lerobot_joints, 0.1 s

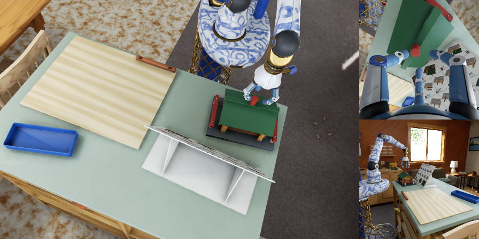R joints -29 22 -28 97 11 64 8, 510 54 224, 0 0 -100, 98 -18 0, 50, tips 0 -33 146, 28 17 146, -29 16 146. Torso joints 572. Base. Camera 1101 -265 1022, -51 5 -86, -3 100 7
{"j1.pos": -28.5, "j2.pos": 21.8, "j3.pos": -27.6, "j4.pos": 97.3, "j5.pos": 11.0, "j6.pos": 63.5, "j7.pos": 8.3, "grip.pos": 35, "thumb_x.pos": 0.0, "thumb_y.pos": -33.4, "thumb_z.pos": 146.2, "index_x.pos": 28.3, "index_y.pos": 16.7, "index_z.pos": 146.5, "middle_x.pos": -28.7, "middle_y.pos": 16.5, "middle_z.pos": 146.5, "t1.pos": 571.9, "forward.pos": 0.0, "left.pos": 0.0, "turn_left.pos": 0.0}

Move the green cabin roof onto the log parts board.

{"j1.pos": -28.6, "j2.pos": 21.8, "j3.pos": -27.5, "j4.pos": 98.0, "j5.pos": 11.1, "j6.pos": 62.7, "j7.pos": 8.3, "grip.pos": 35, "thumb_x.pos": 0.0, "thumb_y.pos": -33.4, "thumb_z.pos": 146.3, "index_x.pos": 28.6, "index_y.pos": 17.0, "index_z.pos": 146.6, "middle_x.pos": -28.5, "middle_y.pos": 17.0, "middle_z.pos": 146.6, "t1.pos": 571.9, "forward.pos": 0.0, "left.pos": 0.0, "turn_left.pos": 0.0}
